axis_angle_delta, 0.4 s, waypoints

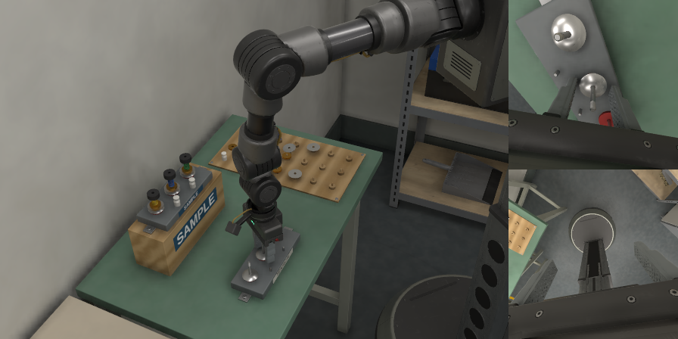R 306 -81 478, 0 0 -100, 0 -100 0, 110. L 57 654 33, 0 0 -100, 100 10 0, 46. Base. Camera -889 999 1125, 72 -26 -64, -37 -93 -5

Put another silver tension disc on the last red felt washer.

right position: 0.0 0.0 0.0
left position: 1.1 -0.3 6.0; rotation: -0.44 0.85 0.30 0.1
base: 0.0 0.0 0.0
